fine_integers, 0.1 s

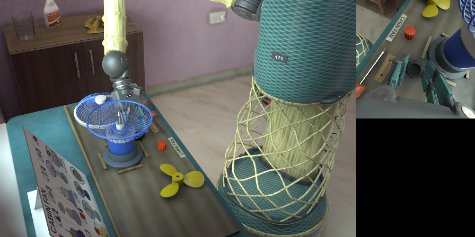R 678 -239 41, 15 55 -82, 96 -26 0, 41. Camera 1384 551 864, -61 -53 -59, -66 75 2
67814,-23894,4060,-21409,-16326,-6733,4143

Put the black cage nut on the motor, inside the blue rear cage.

67799,-24020,4224,-21389,-16318,-6719,3205
